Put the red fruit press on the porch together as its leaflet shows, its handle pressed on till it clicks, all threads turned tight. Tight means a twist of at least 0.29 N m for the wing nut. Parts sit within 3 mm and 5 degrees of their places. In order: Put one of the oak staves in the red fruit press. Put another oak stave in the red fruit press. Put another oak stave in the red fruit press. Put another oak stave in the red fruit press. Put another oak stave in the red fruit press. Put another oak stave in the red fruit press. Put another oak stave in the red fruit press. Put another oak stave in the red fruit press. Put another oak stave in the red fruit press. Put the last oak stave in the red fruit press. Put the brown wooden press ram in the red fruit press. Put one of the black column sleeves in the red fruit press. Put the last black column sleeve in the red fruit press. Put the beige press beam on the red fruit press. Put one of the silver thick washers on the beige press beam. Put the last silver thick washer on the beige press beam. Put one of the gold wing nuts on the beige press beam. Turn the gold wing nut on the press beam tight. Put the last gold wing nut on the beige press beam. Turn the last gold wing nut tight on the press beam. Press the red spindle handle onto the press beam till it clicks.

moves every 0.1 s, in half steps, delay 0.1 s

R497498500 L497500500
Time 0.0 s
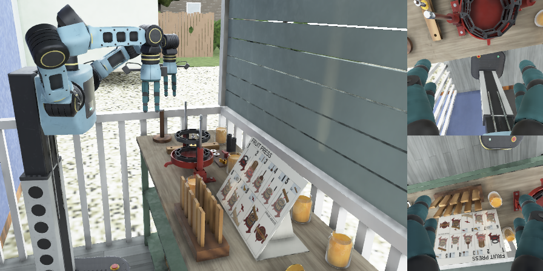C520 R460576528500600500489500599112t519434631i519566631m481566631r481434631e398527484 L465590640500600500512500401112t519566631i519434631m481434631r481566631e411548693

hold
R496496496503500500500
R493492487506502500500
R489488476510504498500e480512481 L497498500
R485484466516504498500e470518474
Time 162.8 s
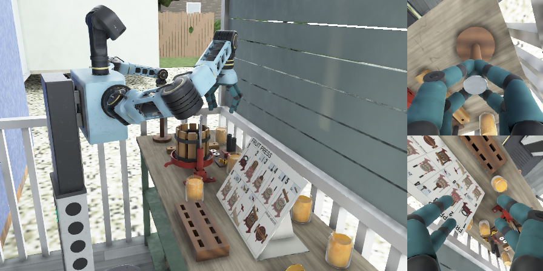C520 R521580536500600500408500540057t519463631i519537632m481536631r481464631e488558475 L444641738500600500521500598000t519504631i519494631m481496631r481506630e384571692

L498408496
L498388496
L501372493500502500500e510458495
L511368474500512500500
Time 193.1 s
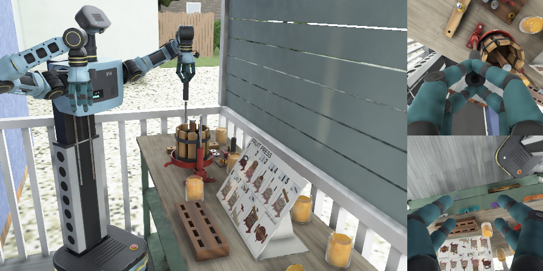C520 R401580532500600500490500599057t519463631i519537632m481536631r481464631e331558531 L483581663500600500575500434000t520501629i519494632m481498629r481505630e462553732

L496498502
L496502502
L496508502
L497512500
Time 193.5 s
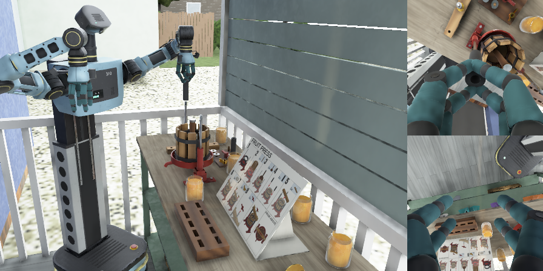C520 R400580532500600500490500599057t519463631i519537632m481536631r481464631e331558531 L483582663500600500575500434000t520501629i519494632m481498629r481505630e462553732

L497514500
L497514500
L496510502
hold
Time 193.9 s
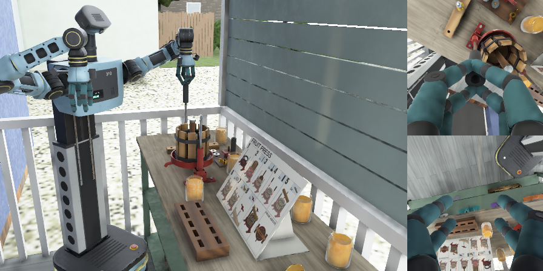C520 R401580532500600500490500599057t519463631i519537632m481536631r481464631e331558531 L483584663500600500575500434000t520501629i519493632m481499629r481505630e462554733

hold
hold
L499506501
L499518499
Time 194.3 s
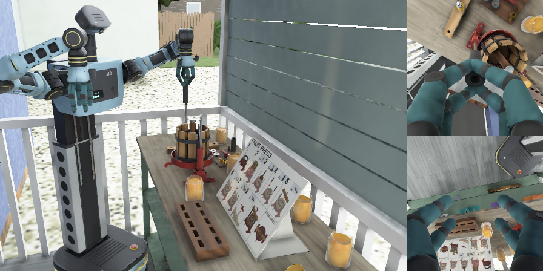C520 R400580532500600500490500599057t519463631i519537632m481536631r481464631e331558531 L482585663500600500575500434000t520501629i519493632m481498629r481505630e462555733

L499524499
L497524500
L497514500
hold
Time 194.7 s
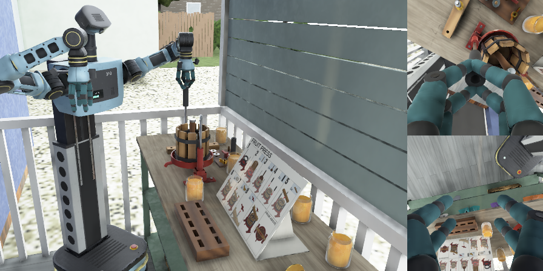C520 R401580532500600500490500599057t519463631i519537632m481536631r481464631e331558531 L483590663500600500575500434000t520501629i519493632m481498629r481505630e463557734

hold
hold
L497520503
L497546503
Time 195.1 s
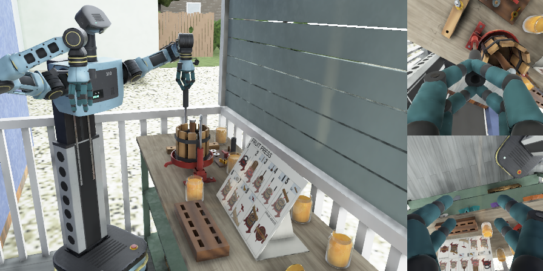C520 R400580532500600500490500599057t519463631i519537632m481536631r481464631e331558531 L483591663500600500575500434000t520501629i519493632m481498629r481505630e463557734

L496570502e498520514
L497580500
L497588500
L496590502i500523487
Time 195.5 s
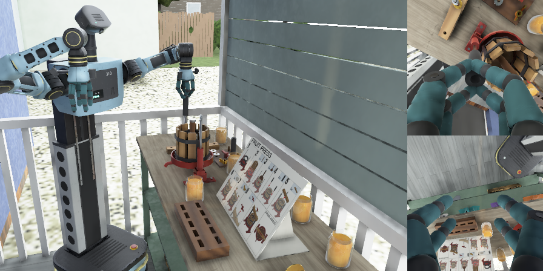C520 R401580532500600500490500599057t519463631i519537632m481536631r481464631e331558531 L482603662500600500575500434000t520501629i519492633m481498629r481505630e462560735

L497584503
L497572503
L497554503
L496538502
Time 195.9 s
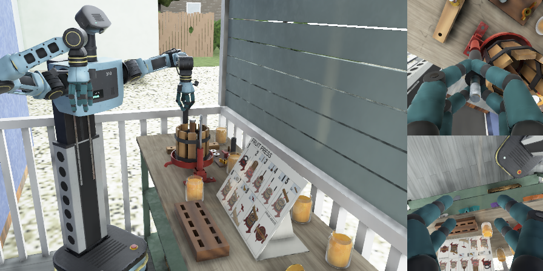C520 R401580532500600500490500599057t519463631i519537632m481536631r481464631e331558531 L482619663500600500575500434000t520501629i519492633m481498629r481505630e463566737

L497520500
L497508500
hold
hold
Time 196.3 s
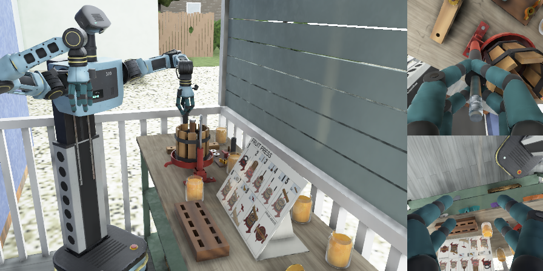C520 R400580532500600500490500599057t519463631i519537632m481536631r481464631e331558531 L482621662500600500575500434000t520501629i519492633m481499629r481505630e463566737

hold
Lt499493497i500520489m500511494r500487493
Lt499503500i500508494m500499498r500498497
Lt499515502i500494498m500486502r500510501
Lt499518502i500489498m500482502r500515501
Lt499518502m500480503r500517502
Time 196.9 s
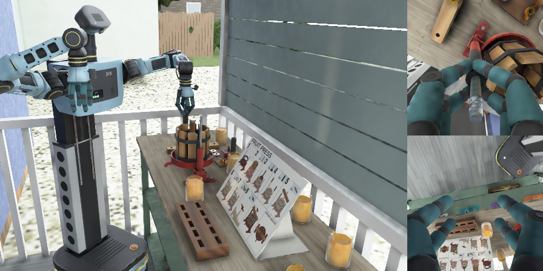C520 R400580532500600500490500599057t519463631i519537632m481536631r481464631e331558531 L482621663500600500575500434008t519512630i519488631m481490630r481511630e463566737

Lt499511501i500491500m500486502r500513501
Lt500503501m500495501r500505501
Lt500499500i500498500r500500501
Lm500502500r500498500
hold
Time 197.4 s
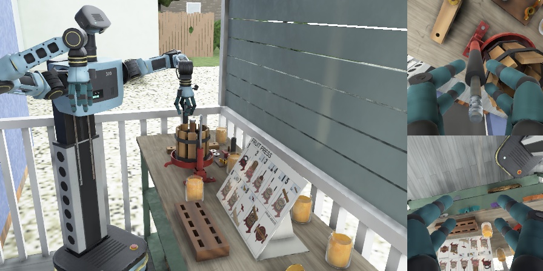C520 R400580532500600500490500599057t519463631i519537632m481536631r481464631e331558531 L482621662500600500575500434024t519520631i519480631m481479631r481520631e463566737

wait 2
L499476501
L499450501
L499422501e497474497
L502410504
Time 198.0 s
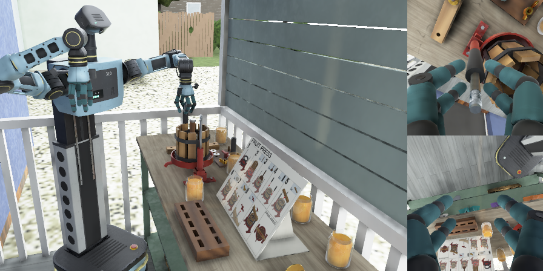C520 R400580532500600500490500599057t519463631i519537632m481536631r481464631e331558531 L482616663500600499575499434024t519520631i519480631m481480631r481520631e463565737

L525412518500492500500
L552428533500482500500
L585472553500466500500
L608516566501454501500
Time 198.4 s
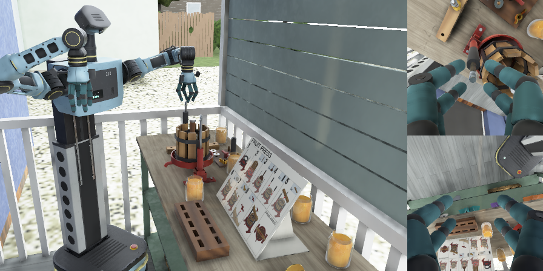C520 R400580532500600500490500599057t519463631i519537632m481536631r481464631e331558531 L486603665501600499578499437024t519520631i519480631m481480631r481520631e462562737

L621548576503444500500
L624560579501438499500
L622562577503434497500e507506493
L622562577503432497500
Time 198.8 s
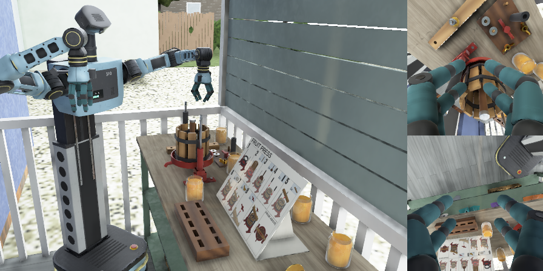C520 R401580532500600500490500599057t519463631i519537632m481536631r481464631e331558531 L506608676499600499593500463024t519520631i519480631m481480631r481520631e462565738

L621562576503432497500
L618568576501434496500
L608580569501442496500
L591588558501452496500
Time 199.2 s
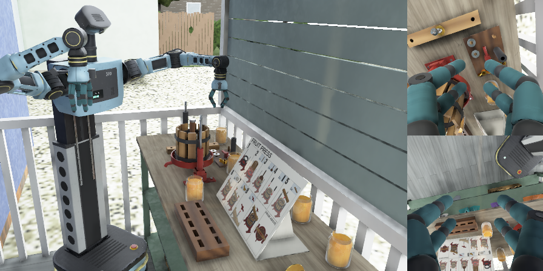C520 R400580532500600500490500599057t519463631i519537632m481536631r481464631e331558531 L527619689499600499600502503024t519520631i519480631m481480631r481520631e465565734

L561586541501464496500
L535572525503476494500
L513546512
L503522506501494496500
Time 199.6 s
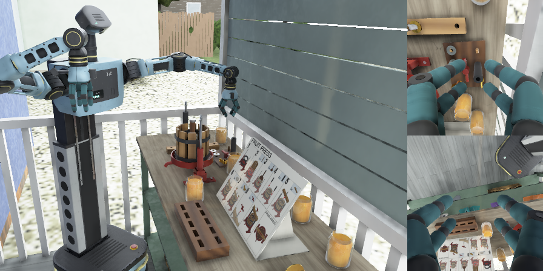C520 R401580533500600500490500599057t519463631i519537632m481536631r481464631e331558531 L540633697499600500596501527024t519520631i519480631m481480631r481520631e470569727

L497506503
hold
hold
hold
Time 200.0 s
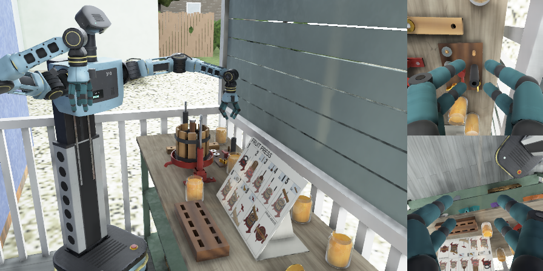C520 R400580533500600500490500599057t519463631i519537632m481536631r481464631e331558531 L541636698501600500596499529024t519520631i519480631m481480631r481520631e470570727

hold
B504497500
B513489501
B524479502
B532472503
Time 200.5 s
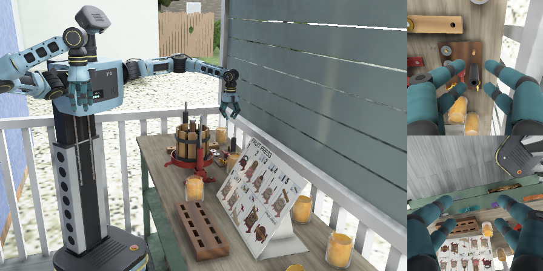C520 R402579530500600499490501599057t519463631i519537632m481536631r481464631e334558524 L542636696501600499596499530024t519520631i519480631m481480631r481520631e472570720

B535470503
B530473503
B519483502
hold
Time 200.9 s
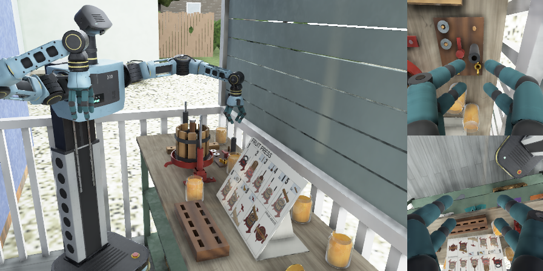C520 R408581511500600501489499599057t519463631i519537632m481536631r481464631e339558511 L547636678501600501595499530024t519520631i519480631m481480631r481520631e475570708

hold
hold
hold
hold
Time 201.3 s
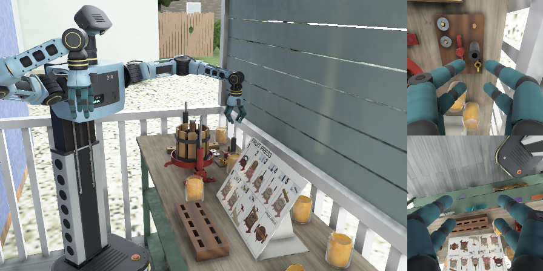C520 R408579513500600499489501599057t519463631i519537632m481536631r481464631e339558509 L546636680501600499595499531024t519520631i519480631m481480631r481520631e476570706

hold
hold
L495498506500500500500
hold
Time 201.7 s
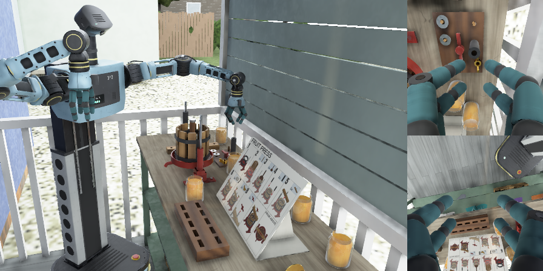C520 R409580510500600500489500599057t519463631i519537632m481536631r481464631e339558509 L547636677501600500595499530024t519520631i519480631m481480631r481520631e476570706

hold
hold
hold
L497522500
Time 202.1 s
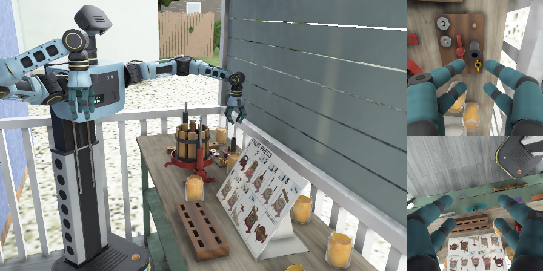C520 R409580511500600500489500599057t519463631i519537632m481536631r481464631e339558509 L547637678500600500595500530024t519520631i519480631m481480631r481520631e476570706

L496548502
L494574503
L496584502
L496582502
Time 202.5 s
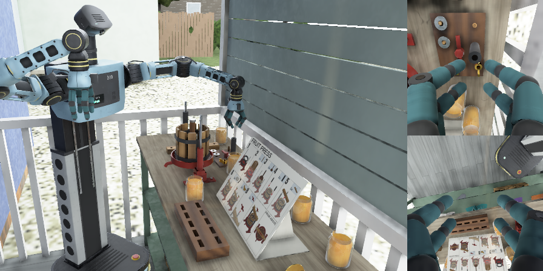C520 R408580511500600500489500599057t519463631i519537632m481536631r481464631e339558509 L547645678500600501595500530024t519520631i519480631m481480631r481520631e477573704

L497574500
L497560500500500500500
L497548500
L497530500
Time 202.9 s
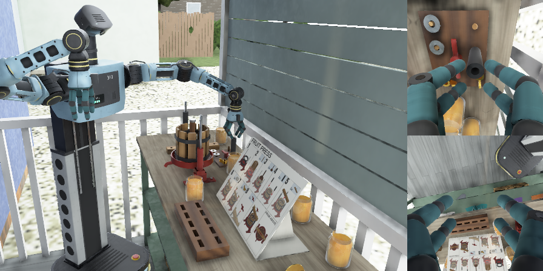C520 R409580511500600500489500599057t519463631i519537632m481536631r481464631e339558509 L547658678500600501595500530024t519520631i519480631m481480631r481520631e478578701

hold
hold
hold
Lt500495500i500504500m500505500r500495500
hold
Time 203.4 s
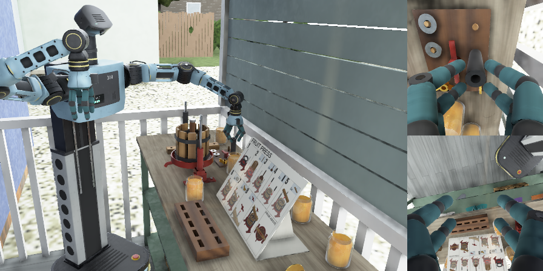C520 R408580511500600500489500599057t519463631i519537632m481536631r481464631e339558509 L546661678500600501595500530024t519520631i519480631m481480631r481520631e479579701

Lt500495500m500505500
Lt500495500i500504500m500505500r500495500
Lt500495500i500504500m500505500r500495500
Lt500495500i500504500m500505500r500495500
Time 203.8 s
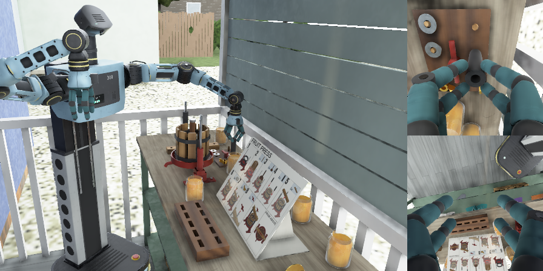C520 R409580511500600500489500599057t519463631i519537632m481536631r481464631e339558509 L547661678500600501595500530014t519514631i519484631m481485631r481515631e479579701

Lt499500500i500504500m500505500r500495500
Lt500501500i500504500m500505500r500495500
Li500504500m500505500r500495500
L497500500i500504500m500505500r500495500
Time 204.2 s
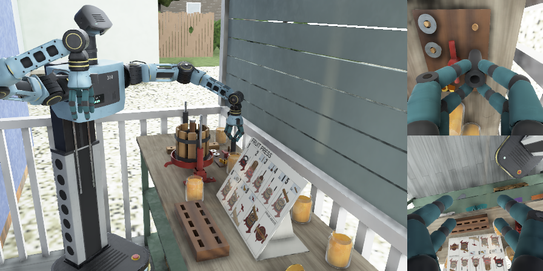C520 R409580511500600500489500599057t519463631i519537632m481536631r481464631e339558509 L547661678500600501595500530008t518512631i519488631m481491631r481509631e479579701

Lt500497499i500502499m500504498r500497499
Lt500492497i500509496m500510495r500491495
Lt500488495i500516492m500516491r500484491
Li500515493r500485492
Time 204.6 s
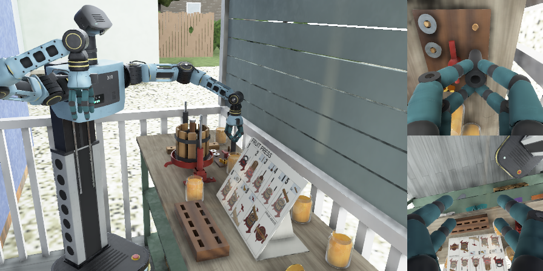C520 R409580511500600500489500599057t519463631i519537632m481536631r481464631e339558509 L546661678500600501595500530000t519508630i519493629m481494631r481506630e479579701

Lr500485492
Lt499496499i500507497m500510495r500490495
hold
hold
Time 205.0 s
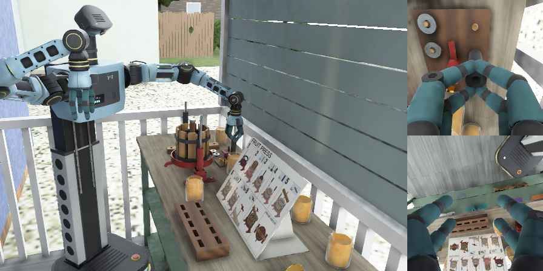C520 R409580511500600500489500599057t519463631i519537632m481536631r481464631e339558509 L547662678500600501595500530000t519505629i519495629m481498629r481504630e479579701

Lr500489495
L497498500
hold
hold
L497476500
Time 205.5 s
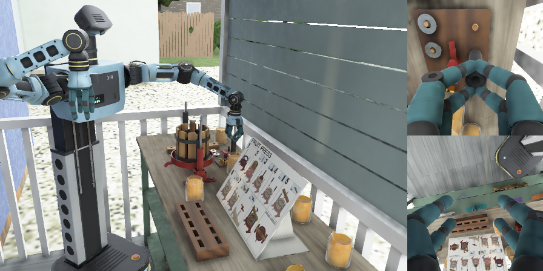C520 R409580511500600500489500599057t519463631i519537632m481536631r481464631e339558509 L546662678500600500595500530000t519505629i519495629m481497629r481504630e479579701

L497450500
L496422499499504499500
L490406490500510500500t499495498i500509496m500512495r500488494
L477394470500528500500t499493497i500511495m500513493r500486493
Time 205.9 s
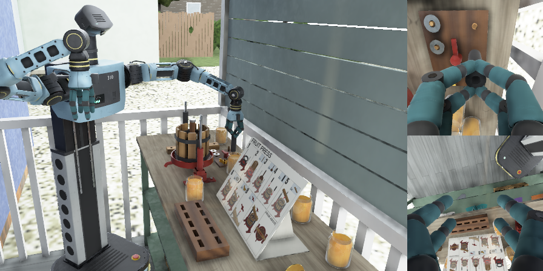C520 R409580511500600500489500599057t519463631i519537632m481536631r481464631e339558509 L546653678500600500596500529000t519505629i519495629m481497629r481504630e477576703

L462388442500546500500t499492496i500513493m500515491r500484491e489456514
L445388418499564501500t499491496i500514493m500516491r500483490
L438392406500576503500
L435398403500584503500
